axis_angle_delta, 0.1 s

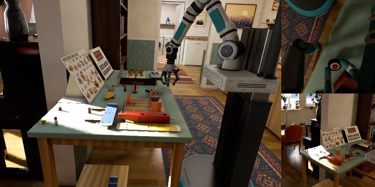R 352 -294 42, 0 0 -100, 86 -51 0, 60, tips 0 -37 147, 113 -37 129, 24 30 147, -24 31 147, -112 -36 130. Base. Camera 591 1127 455, -2 -94 -34, -100 0 4

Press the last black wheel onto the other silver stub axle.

position: 0.4 0.5 0.6; rotation: 0.08 0.10 -0.99 0.5; gripper: 4.6; thumb: 0.0 0.0 0.0; index: 0.0 0.0 0.0; middle: -0.8 -0.2 -0.2; ring: 0.8 -0.3 -0.2; little: 0.0 0.0 0.0
base: 0.0 0.0 0.0
